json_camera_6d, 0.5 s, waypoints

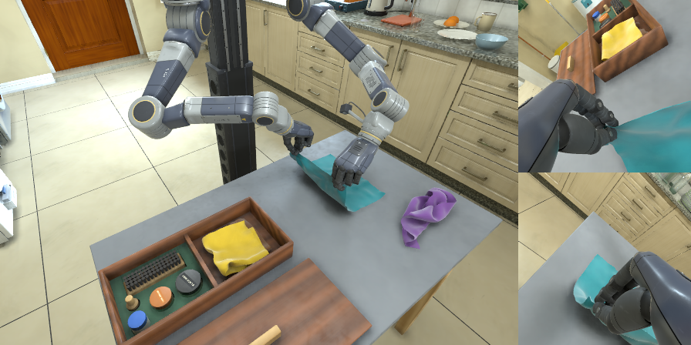R 117 -71 924, 10 73 68, 79 -47 39, 0, tips 16 39 123, 18 50 125, 5 38 120, -10 43 56, -22 42 51. L 223 34 792, -4 80 60, 74 -38 55, 0, tips 17 -41 125, 25 -51 126, 7 -48 126, -10 -43 56, -22 -42 51. Base. Camera 654, -3 -76 -65
{"right": {"position": [0.117, -0.071, 0.924], "rotation": [-0.603, -0.501, 0.621, 0.791, -0.472, 0.388], "gripper": 0.000, "thumb": [0.016, 0.039, 0.123], "index": [0.018, 0.050, 0.125], "middle": [0.005, 0.038, 0.120], "ring": [-0.010, 0.043, 0.056], "little": [-0.022, 0.042, 0.051]}, "left": {"position": [0.223, 0.034, 0.792], "rotation": [-0.671, -0.468, 0.575, 0.740, -0.382, 0.554], "gripper": 0.000, "thumb": [0.017, -0.041, 0.125], "index": [0.025, -0.051, 0.126], "middle": [0.007, -0.048, 0.126], "ring": [-0.010, -0.043, 0.056], "little": [-0.022, -0.042, 0.051]}, "base": [0.000, 0.000, 0.000]}

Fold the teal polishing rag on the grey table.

{"right": {"position": [0.079, -0.041, 0.918], "rotation": [-0.604, -0.502, 0.619, 0.791, -0.470, 0.391], "gripper": 0.000, "thumb": [0.017, 0.057, 0.115], "index": [0.019, 0.036, 0.119], "middle": [0.005, 0.037, 0.119], "ring": [-0.010, 0.042, 0.056], "little": [-0.022, 0.042, 0.051]}, "left": {"position": [0.186, 0.063, 0.786], "rotation": [-0.672, -0.466, 0.576, 0.740, -0.379, 0.556], "gripper": 0.000, "thumb": [0.017, -0.061, 0.117], "index": [0.022, -0.042, 0.122], "middle": [0.005, -0.038, 0.120], "ring": [-0.010, -0.042, 0.056], "little": [-0.021, -0.042, 0.051]}, "base": [0.000, 0.000, 0.000]}
